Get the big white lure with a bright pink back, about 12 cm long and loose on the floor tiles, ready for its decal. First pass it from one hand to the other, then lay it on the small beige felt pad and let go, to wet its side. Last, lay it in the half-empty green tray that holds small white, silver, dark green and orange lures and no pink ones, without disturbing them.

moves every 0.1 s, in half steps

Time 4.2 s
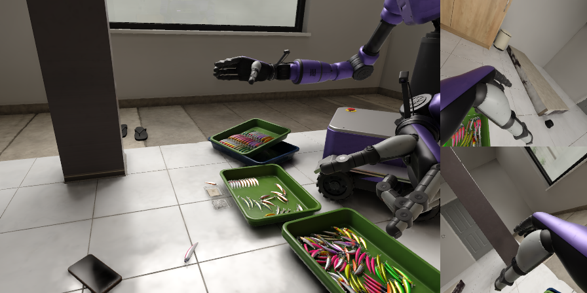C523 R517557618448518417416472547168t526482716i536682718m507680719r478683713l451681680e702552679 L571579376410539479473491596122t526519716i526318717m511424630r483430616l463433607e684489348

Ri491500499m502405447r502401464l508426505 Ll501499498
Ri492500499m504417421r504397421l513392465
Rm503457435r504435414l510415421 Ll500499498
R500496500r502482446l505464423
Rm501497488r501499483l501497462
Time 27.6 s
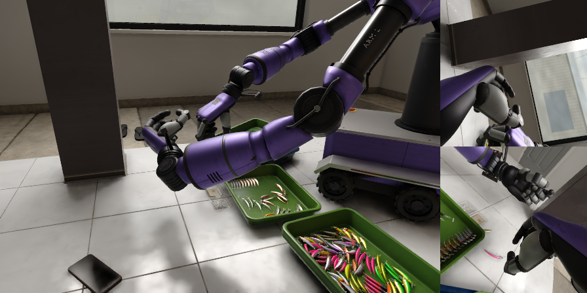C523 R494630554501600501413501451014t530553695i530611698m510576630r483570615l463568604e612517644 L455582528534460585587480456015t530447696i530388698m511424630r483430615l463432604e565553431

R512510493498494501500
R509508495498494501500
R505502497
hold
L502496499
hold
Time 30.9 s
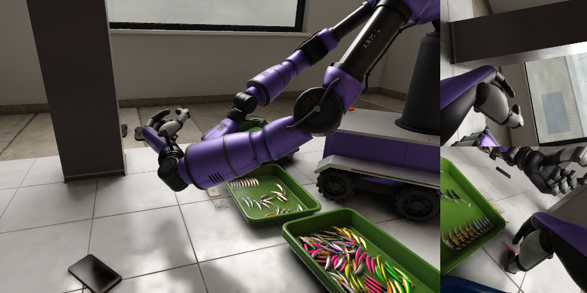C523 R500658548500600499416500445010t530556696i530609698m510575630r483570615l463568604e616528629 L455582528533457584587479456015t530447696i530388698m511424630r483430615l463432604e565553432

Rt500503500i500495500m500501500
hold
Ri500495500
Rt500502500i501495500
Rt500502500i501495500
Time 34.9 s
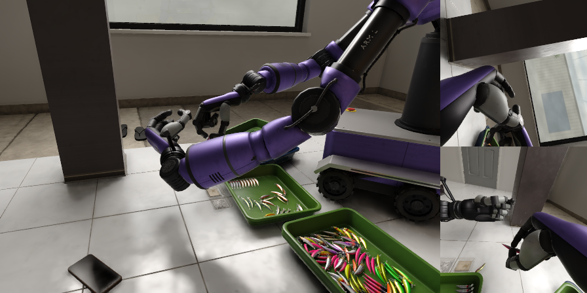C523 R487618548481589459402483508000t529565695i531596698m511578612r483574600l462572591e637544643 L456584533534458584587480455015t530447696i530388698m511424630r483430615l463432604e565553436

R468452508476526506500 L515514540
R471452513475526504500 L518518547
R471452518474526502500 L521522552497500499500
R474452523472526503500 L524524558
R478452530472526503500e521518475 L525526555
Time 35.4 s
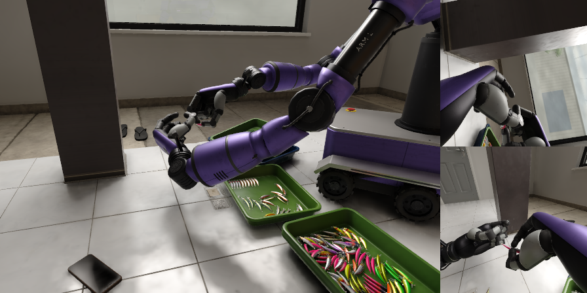C523 R477603553467575443408487537000t529565695i531596698m511578612r483574600l462572591e643551635 L461591547534458584587480455015t530447696i530388698m511424630r483430615l463432604e565555445

R481452542471524502500e519516485 L524526549499498498500
R483450548471522502500e519514490 L523522542
R487452552470520500500 L521516539
R489452551470518500500 L518508534
R491456546472516499500 L515496528498500501500
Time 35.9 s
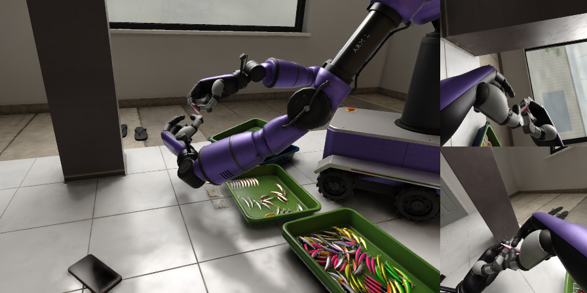C523 R473590564456560433416500554000t529565695i531596698m511578612r483574600l462572591e650555635 L466596557533457584587479455015t530447696i530388698m511424630r483430615l463432604e567556454

R492462536477514499500 L512490523
R492468527481512499500t499502499i501496498 L509488518
R492472518485508501500 L507490512500500500500
R493480508489506501500 L503492505
R495488507493506499500
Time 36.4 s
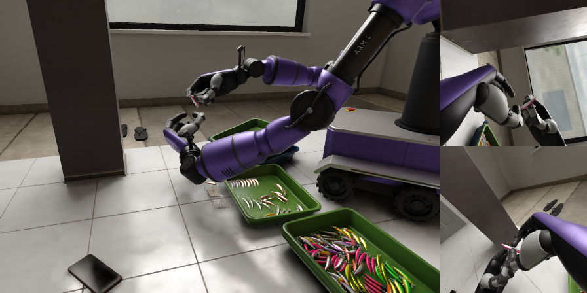C523 R470582571450548427422511561000t528565695i532596698m511578612r483574600l462572591e652556634 L468595562533457584587480455015t530447696i530388698m511424630r483430615l463432604e569557454

R498492501 L502496499
hold
hold
hold
R500496500
hold
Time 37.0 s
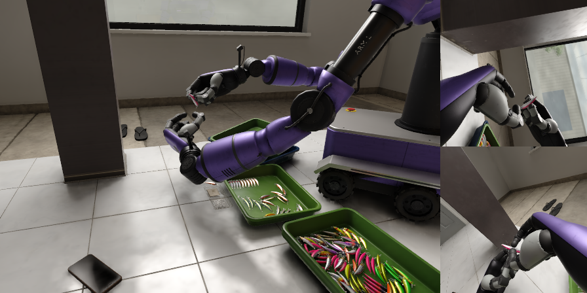C523 R470581571450547428422512562000t528565695i532596698m511578612r483574600l462572591e652557633 L467595562533457584587480455015t530447696i530388698m511424630r483430615l463432604e570557454

hold
R502498499
L503496501
L505494504502498499500
L506492508506498499500
L508490514510496497500
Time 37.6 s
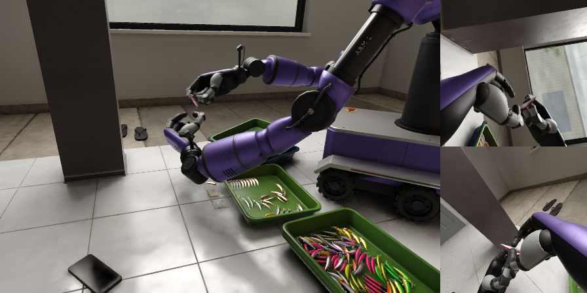C523 R470581571450547428422512562000t528565695i532596698m511578612r483574600l462572591e652557633 L468594563532455583587480456015t530447696i530388698m511424630r483430615l463432604e570558456

L510488519514494497500
L514486526518492495500
L516482530521492493500
L516480530521492493500
L514480526520494496500
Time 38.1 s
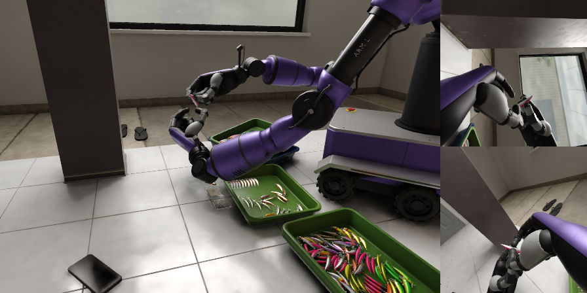C523 R470581571450547428422512562000t528565695i532596698m511578612r483574600l462572591e652557633 L470591568525443578589483459015t530447696i530388698m511424630r483430615l463432604e574559467

L513480525514496497500
L512478523508498498500
L508480519e493494513
L506482515e492494506
L505486509e492494506
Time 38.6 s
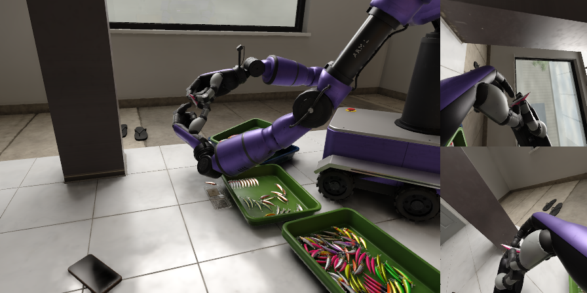C523 R470581571450547428422512562000t528565695i532596698m511578612r483574600l462572591e652557633 L472586575522435573590485460015t530447696i530388698m511424630r483430615l463432604e576559472

L506490506e491494509
L504492503e485490510
L503494501e483488511
Le482488512
hold
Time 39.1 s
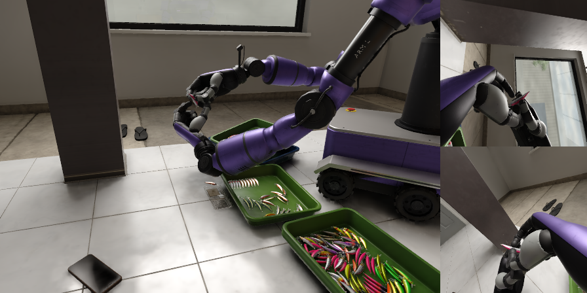C523 R470581571450547428422512562000t528565695i532596698m511578612r483574600l462572591e652557633 L472585576522435573590485460015t529447696i530388698m511424630r483430615l463432604e577560472

Lt500497500i500505500
Li500506500
Lt500497500
Lt500497500i500506500
Lt500497500i500506500
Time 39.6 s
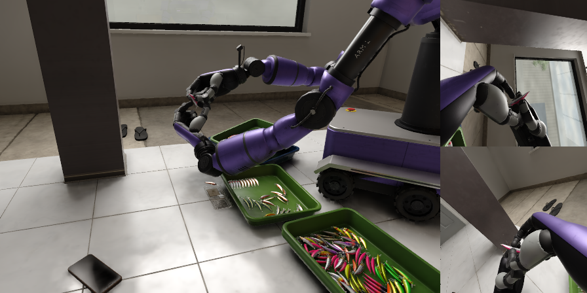C523 R470581571450547428422512562000t528565695i532596698m511578612r483574600l462572591e652557633 L472585576522435573590484460009t529444696i530394699m511424630r483430615l463432604e577560472

Lt500497500i501506500
Lt500497500i501507499
Lt500497500i501507499
Lt500496500i500501499
Lt500496500m499500500
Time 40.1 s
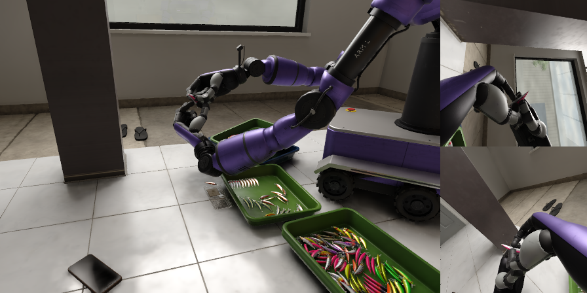C523 R470581571450547428422512562000t528564695i532596698m511578612r483574600l462572591e652557633 L472585576522435573590484460000t529439696i531401699m511424630r483430615l463432604e577560472

Lt500496500
Lt500500499i500501500
Lt501499499i500504499m500500497r500500498l500499499
Rt501503500 Lm501501494r500500495l501499496
Lr500500495l501499495
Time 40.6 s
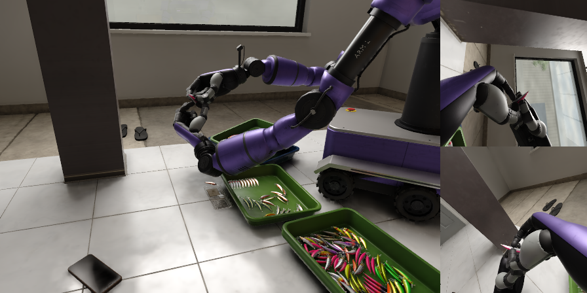C523 R470581571450547428422512562000t528564695i532596698m511578612r483574600l462572591e652557633 L472585576522435573590484460000t529437695i531402698m511424627r483429614l463431602e577560472

Lt500498500m500500494r500500495l501499496
Lr500499496l500499496
Lm500499496r500499496
Lr500498497
Rt501502499
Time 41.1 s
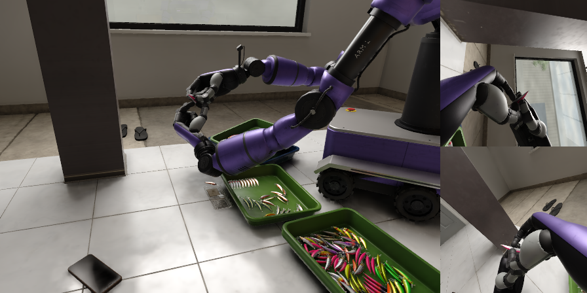C523 R470581572450547428422512562000t528565696i532596698m511578612r483574600l462572591e652557633 L472585576522435573590484460000t529437696i531403698m512423620r483428606l462430596e577560472

Rt500501500i500499500
Rt500499500i500501500
Rt500498500i500502500
Rt500496500i500504500
Rt500495500i499505500
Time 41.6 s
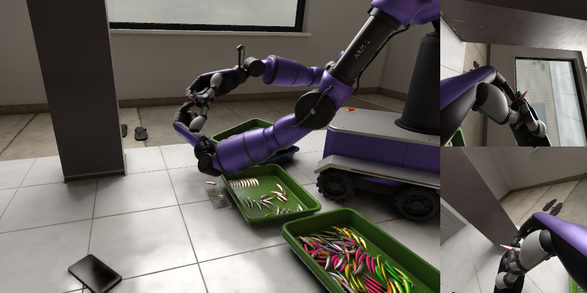C523 R470581571450547428422512562000t528562696i532599698m511578612r483574600l462572591e652557633 L472585576522435573590484460000t529436696i531403698m512423620r483428606l462430596e577560472

Rt500488501i498513500m500499508r500498507l500500504 Lt500498499i500502499m499500499
Rt501492500m500498512r500498508l500499506
Rm500497509r500499505l500498505 Ll501500499
Rm500498506r500499503l500499503
Rm500500504r500500504l502497506 Lr499500499
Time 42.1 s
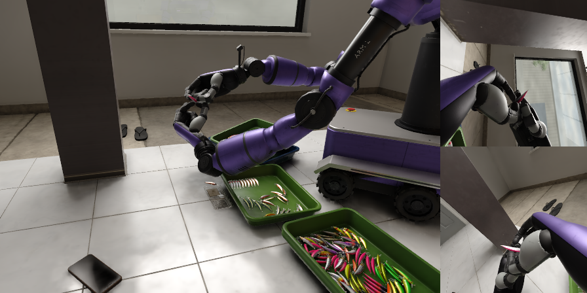C523 R470581571450547428422512562013t529553696i530611698m511574624r483572608l461570597e652557633 L472585576522435573590484460000t529436696i531403698m511423619r483428606l463430596e577560472

Rm500500504l502498507 Lm500500499
Rm500501504r500500504l502498505 Li500503499
R503496501r500500503l500500503 Lr500499499
R505494504m499502503r500499503 Lm500500499
R506492508 Lt501497499l500499499
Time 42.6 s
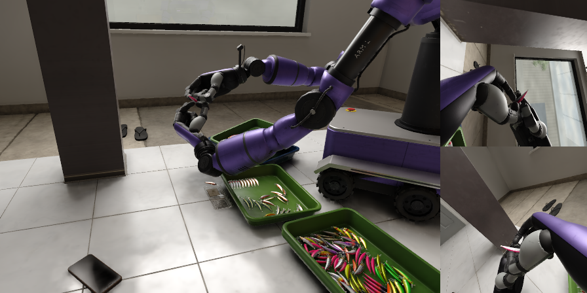C523 R470581572449547428422512562014t529553696i530611698m511576629r483571614l462568604e652557633 L472585576522435573590484460000t529437696i531403698m511423618r483427605l463430595e577560472

R510490510r500499502e499494523 L502496499m500500499r500499499
R518484520e505496531 L500502491m500500499r500500498
R523476531l501500500 L500508482m500500498l501500499
R532472542 L498514474496500502500r500500498
R535464549 L495514473493500504500m500499498l501500498
